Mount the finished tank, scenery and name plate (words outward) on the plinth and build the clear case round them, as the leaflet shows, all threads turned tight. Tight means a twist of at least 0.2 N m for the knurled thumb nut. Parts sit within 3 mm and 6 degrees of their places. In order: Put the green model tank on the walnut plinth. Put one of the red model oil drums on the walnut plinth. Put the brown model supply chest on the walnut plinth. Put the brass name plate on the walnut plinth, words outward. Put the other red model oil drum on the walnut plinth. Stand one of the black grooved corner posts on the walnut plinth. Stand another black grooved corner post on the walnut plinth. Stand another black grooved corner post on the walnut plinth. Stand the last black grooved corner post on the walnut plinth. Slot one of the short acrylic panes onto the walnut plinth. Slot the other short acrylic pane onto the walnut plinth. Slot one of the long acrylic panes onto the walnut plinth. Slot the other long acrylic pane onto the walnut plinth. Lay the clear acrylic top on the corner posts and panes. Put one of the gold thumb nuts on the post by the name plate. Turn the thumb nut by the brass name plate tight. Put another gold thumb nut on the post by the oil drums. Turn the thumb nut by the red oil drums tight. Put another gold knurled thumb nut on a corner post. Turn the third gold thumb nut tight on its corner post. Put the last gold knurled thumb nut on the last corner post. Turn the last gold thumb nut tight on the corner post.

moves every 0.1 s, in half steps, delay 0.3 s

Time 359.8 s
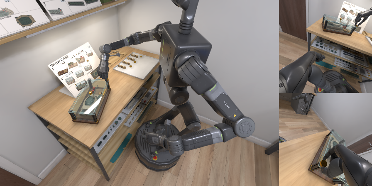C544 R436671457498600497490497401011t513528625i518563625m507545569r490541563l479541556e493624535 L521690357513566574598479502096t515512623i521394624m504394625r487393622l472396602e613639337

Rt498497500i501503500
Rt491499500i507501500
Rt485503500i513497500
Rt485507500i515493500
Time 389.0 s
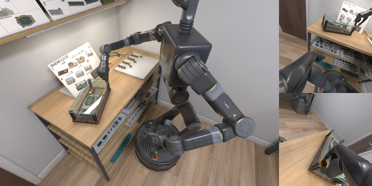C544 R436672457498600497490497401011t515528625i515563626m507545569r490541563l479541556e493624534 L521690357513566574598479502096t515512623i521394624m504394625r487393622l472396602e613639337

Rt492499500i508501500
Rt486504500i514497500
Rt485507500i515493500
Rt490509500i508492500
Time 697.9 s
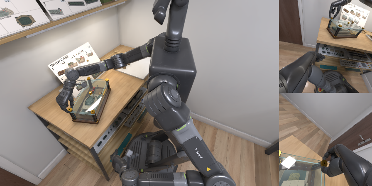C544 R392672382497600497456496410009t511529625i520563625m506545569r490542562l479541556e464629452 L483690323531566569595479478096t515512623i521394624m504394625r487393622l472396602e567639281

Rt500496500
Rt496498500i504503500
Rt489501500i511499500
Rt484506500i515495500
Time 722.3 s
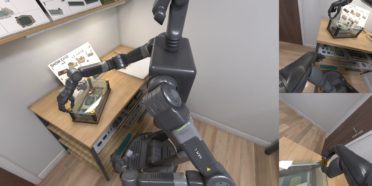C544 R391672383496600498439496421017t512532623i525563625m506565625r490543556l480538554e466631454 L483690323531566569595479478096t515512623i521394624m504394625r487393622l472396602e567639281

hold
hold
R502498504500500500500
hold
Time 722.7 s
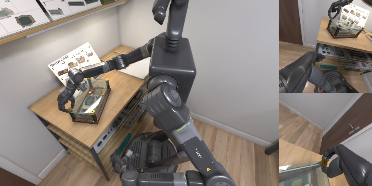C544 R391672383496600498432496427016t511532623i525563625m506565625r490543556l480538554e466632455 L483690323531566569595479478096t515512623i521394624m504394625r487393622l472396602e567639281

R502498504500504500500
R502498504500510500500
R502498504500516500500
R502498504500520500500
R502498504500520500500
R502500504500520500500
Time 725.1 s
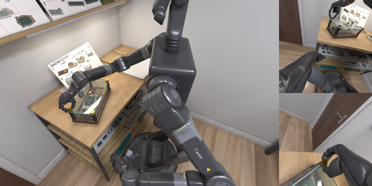C544 R392672383494600499411494454016t509534623i526563625m506566625r490543556l480538554e469635453 L482690323531566569595479478096t515512623i521394624m504394625r487393622l472396602e567639281

R502498504500514500500
R502498504500510500500
hold
hold
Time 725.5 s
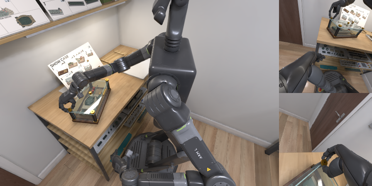C544 R392672383493600499409493460016t509534623i526563625m506566625r490543556l480538554e469636453 L483690323531566569595479478096t515512623i521394624m504394625r487393622l472396602e567639281

R503498506502506500500
R503498506502512500500
R502498504502516500500
R503498506500514500500
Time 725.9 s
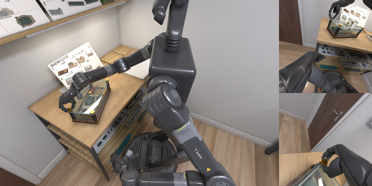C544 R392672383493600499407493464015t509534623i526563625m506566625r490543556l480538554e469637452 L482690323531566569595479478096t515512623i521394624m504394625r487393622l472396602e567639281

R503498506500510500500
hold
Rl499500500
hold
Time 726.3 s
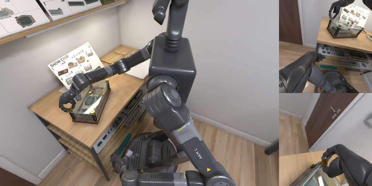C544 R392672383492600500404493471015t509534623i526563625m506566626r490543556l480538554e469637450 L482690323531566569595479478096t515512623i521394624m504394625r487393622l472396602e567639281

hold
R503498506500506498500
R502498504500512498500
R502498504502516500500
R502498504502516500500
hold
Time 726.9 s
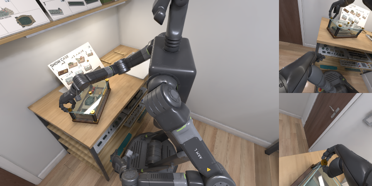C544 R392672383493600499403493475015t509534623i526563625m506567626r490543556l478538554e469638449 L482690323531566569595479478096t515512623i521394624m504394625r487393622l472396602e567639281

R503498506
hold
hold
R503498506500508500500
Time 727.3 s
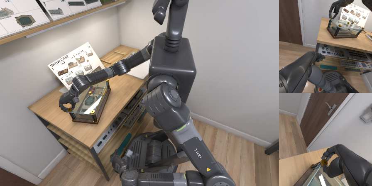C544 R392672382493600501402493482015t508534623i526563625m506567626r490543556l478538554e469638448 L482690323531566569595479478096t515512623i521394624m504394625r487393622l472396602e567639281

R503498506500512500500
R502498504500516498500
R502498504502516498500
hold
hold
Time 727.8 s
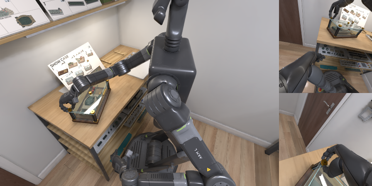C544 R392672382492600501401492487015t508534623i526563625m506567626r490543556l478538554e469638447 L482690323531566569595479478096t515512623i521394624m504394625r487393622l472396602e567639281

R503498506500502500500
hold
hold
R503498506500508498500
R502498504500512498500
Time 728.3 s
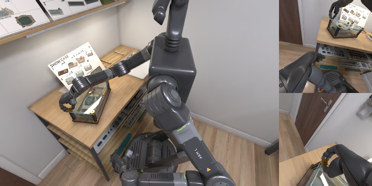C544 R392672382493600501401493492015t507535622i526562625m506567626r490543556l478538554e469639445 L482690323531566569595479478096t515512623i521394624m504394625r487393622l472396602e567639281

R502498504502516500500
R502498504502514500500
R503498506502510498500
R503498506500506498500
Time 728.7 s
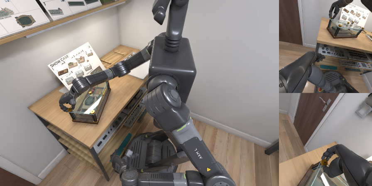C544 R392672382493600501400493496015t507535622i526562625m506567626r490543556l478538554e469639444 L482690323531566569595479478096t515512623i521394624m504394625r487393622l472396602e567639281

hold
hold
R503498506502506500500
R503498506502512500500e495494491
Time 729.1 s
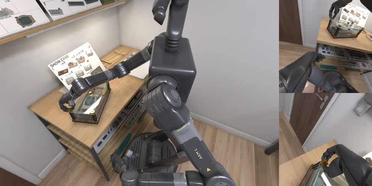C544 R392672382493600502400493502015t507535622i526562625m506567626r490543556l478538554e469639442 L482690323531566569595479478096t515512623i521394624m504394625r487393622l472396602e567639281

R503498506500516498500
R503498506500516498500e491488491
hold
R502498504502506500500
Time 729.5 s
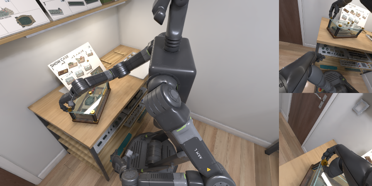C544 R392672382493600502400493505015t507535622i526562625m506567626r490543556l478538554e469639442 L482690323531566569595479478096t515512623i521394624m504394625r487393622l472396602e567639281

hold
R503498506
hold
R503498506500504498500
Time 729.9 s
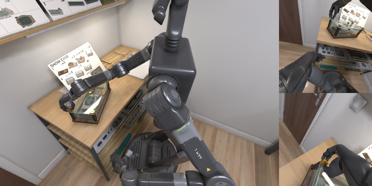C544 R392672382493600503401493513014t507535622i526562625m506567626r490543556l478538554e468637441 L482690323531566569595479478096t515512623i521394624m504394625r487393622l472396602e567639281

R502498504500508498500e493492495
R502498504500514500500e489486493
R502498504502516500500
R502498504502512498500e491488491
hold
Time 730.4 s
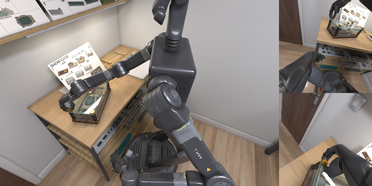C544 R392672382493600502401493516014t506535622i526562625m506567626r490543556l478538554e468637440 L482690323531566569595479478096t515512623i521394624m504394625r487393622l472396602e567639281

R503498506500504500500
hold
hold
R502498504502508498500
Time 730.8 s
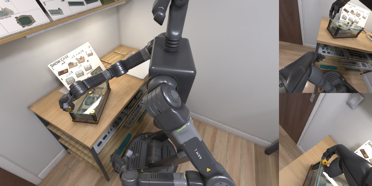C544 R392672382494600503403493522014t505535622i526561625m506567626r490543556l478538554e466635439 L482690323531566569595479478096t515512623i521394624m504394625r487393622l472396602e567639281

R502498504502512498500e493486489
R502498504500516498500
R502498504500516498500e491484491
hold
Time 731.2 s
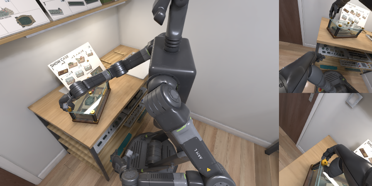C544 R392672382493600503403493524014t505535622i526561625m506567626r490543556l478538554e466635439 L483690323531566569595479478096t515512623i521394624m504394625r487393622l472396602e567639281

hold
hold
R502498504502508500500
R502498504502514500500e492486487
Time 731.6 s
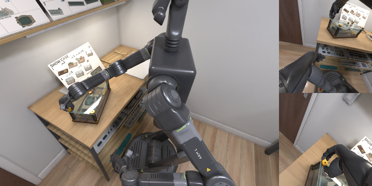C544 R391672382494600503405493531014t505535622i526561625m506567626r490543556l478538554e464632437 L482690323531566569595479478096t515512623i521394624m504394625r487393622l472396602e567639281

R502498504500516498500
R502498504500514498500e493482489
R504498503500510498500
hold
R505498505
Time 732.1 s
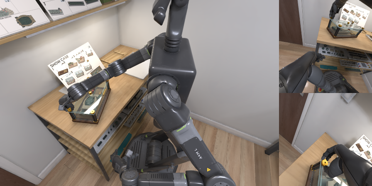C544 R391672382494600504407493537013t504535622i526561625m506567626r490543556l478538554e463631436 L482690323531566569595479478096t515512623i521394624m504394625r487393622l472396602e567639281

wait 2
R504498503502508500500
R504498503502514500500e492488485
R502498504500516498500
R502498504500516498500e492482485
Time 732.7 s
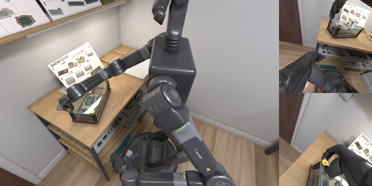C544 R391672382494600504409493541013t504536622i526561625m506567626r490543556l478538554e463629435 L482690323531566569595479478096t515512623i521394624m504394625r487393622l472396602e567639281

hold
hold
hold
hold
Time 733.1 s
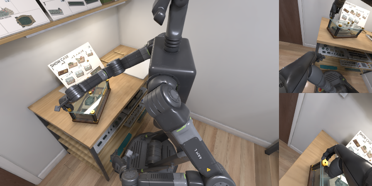C544 R391672382494600504413493548013t503536622i526560624m506567626r490543556l478538554e462627433 L482690323531566569595479478096t515512623i521394624m504394625r487393622l472396602e567639281

R504498503500508498500
R504498503500514498500e494486483
R504498503502518498500
R504498503502516498500e494482481
hold
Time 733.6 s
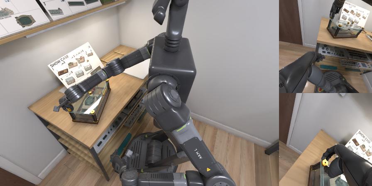C544 R391672382494600505414493550013t503536621i526560624m506567626r490543556l478538554e462626432 L482690323531566569595479478096t515512623i521394624m504394625r487393622l472396602e567639281

R505498505500506498500
hold
hold
Rt509514496i498494498m499490497
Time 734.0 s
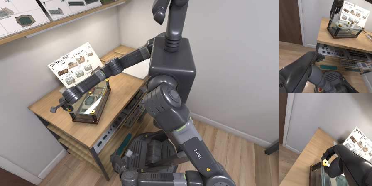C544 R391672381495600506418493557012t502536621i525560624m506567626r490543556l478538554e460624430 L482690323531566569595479478096t515512623i521394624m504394625r487393622l472396602e567639281

Rt500501500i500499500m500499500
Rt500499500i500501500m500501500
Rt501498500i500502500m500501500
Rt501498500i499502500m500501500
Rt501497500i499501499m500502499
Rt505489501i499508499m500507499r500499504l500500502
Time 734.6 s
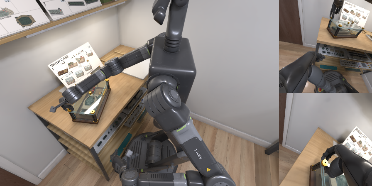C544 R391672381495600505419493558015t501535622i527561625m506569626r490543556l478538554e460624430 L482690323531566569595479478096t515512623i521394624m504394625r487393622l472396602e567639281

Rt508489502i498509500m500505499l501500502
R502498500t509491503i498509501m500502500r500498507l500501504
Rt507496502i498503501m500498500r500500504l501501503
Rt505499501r500501503l501501503
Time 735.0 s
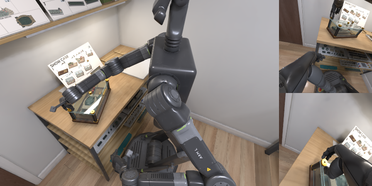C544 R391672382496600505419493559023t503530622i526566624m506572626r490543556l478538554e460624430 L483690323531566569595479478096t515512623i521394624m504394625r487393622l472396602e567639281

Rt503500500i499498500r500500502l501500502
Ri500499500
hold
R500496502r500499501
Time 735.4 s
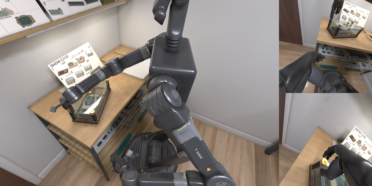C544 R392672382496600505419494559036t514522624i524573625m506573625r490542563l479539559e460624429 L483690323531566569595479478096t515512623i521394624m504394625r487393622l472396602e567639281

R500494502e496490502
R498490502r500499501e492484503
R498488502r500500501e492482503
R500492502r500500501e497488504
hold
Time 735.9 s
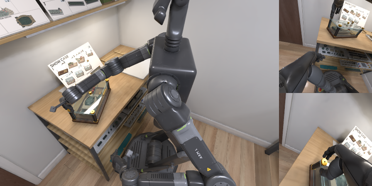C544 R392672382496600505419494559036t515522624i524572625m506573625r490541565l479539560e460623429 L483690323531566569595479478096t515512623i521394624m504394625r487393622l472396602e567639281

hold
R500498502
hold
R500492502t500497500i500503500m500503500
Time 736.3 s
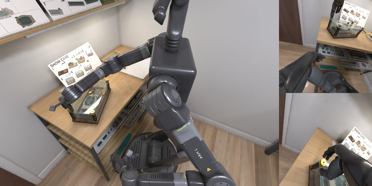C544 R392670382496600505419493559036t515522624i524572625m506573625r490540566l479539560e459620430 L483690323531566569595479478096t515512623i521394624m504394625r487393622l472396602e567639281

R500464502t500491500i500508500m500508500e489470505
R498430502t500488500i500511500m500511500e479442513
R498410502e475422513
R500408502500500500500e477414509
R500406502e483412508
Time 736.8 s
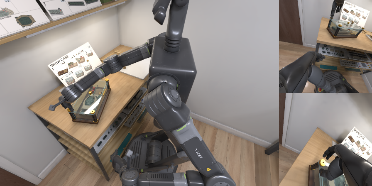C544 R392668382496600505419494559042t515519624i524576625m506576625r490540566l479539560e458619431 L483690323531566569595479478096t515512623i521394624m504394625r487393622l472396602e567639281

R500414502e488428502
R501442504e494456501
R501476504
hold
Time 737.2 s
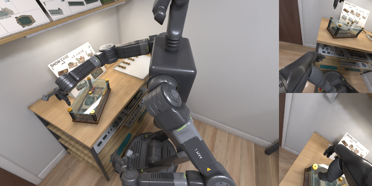C544 R392650382495600506419493559059t514510624i524584625m506584625r490540566l479539560e454602433 L483690323531566569595479478096t515512623i521394624m504394625r487393622l472396602e567639281

hold
hold
hold
hold
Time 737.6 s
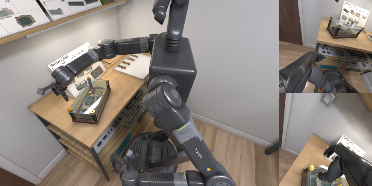C544 R392642382496600506419493559059t514509624i524584625m506584625r490540566l479539560e453597434 L483690323531566569595479478096t515512623i521394624m504394625r487393622l472396602e567639281

hold
hold
hold
hold
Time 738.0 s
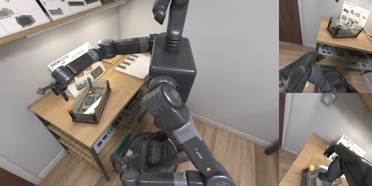C544 R392642382496600506419493559059t514509624i524584625m506584625r490540566l479539560e453597434 L483690323531566569595479478096t515512623i521394624m504394625r487393622l472396602e567639281

hold
hold
hold
hold
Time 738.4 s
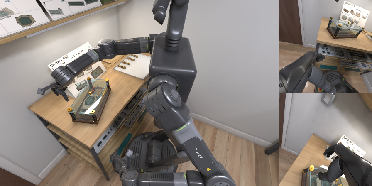C544 R392642382496600506419493559059t514509624i524584625m506584625r490540566l479539560e453597434 L483690323531566569595479478096t515512623i521394624m504394625r487393622l472396602e567639281

done
